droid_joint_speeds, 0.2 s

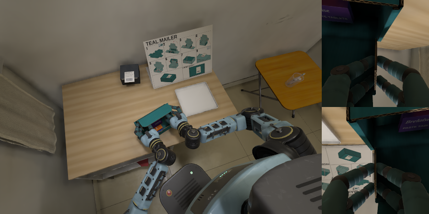R joints 24 36 -68 124 -28 -89 -6, 475 -126 934, 88 -17 -44, 21 98 5, 0, tips 18 -6 130, 19 6 130, -19 6 130, -19 -6 130. L joints 19 23 -62 118 -30 -77 -20, 494 44 937, 90 -2 -43, -1 100 -5, 0, tips 19 7 130, 19 -5 130, -19 -6 131, -19 6 130. Torso joints 735. Base. Camera 225 118 1701, 34 -26 -90, -62 -79 -1

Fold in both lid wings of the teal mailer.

[-0.17, 0.06, -0.41, -0.39, -1.12, 0.24, 0.60, 1.00, 0.000, 0.000, 0.000, 0.000, 0.000, 0.000, 0.000, 0.000, 0.000, 0.000, 0.000, 0.000, -0.22, 0.19, -0.30, -0.30, -1.17, 0.43, 0.82, 1.00, 0.000, 0.000, 0.000, 0.000, 0.000, 0.000, 0.000, 0.000, 0.000, 0.000, 0.000, 0.000, 0.000, 0.000, 0.000, 0.00]
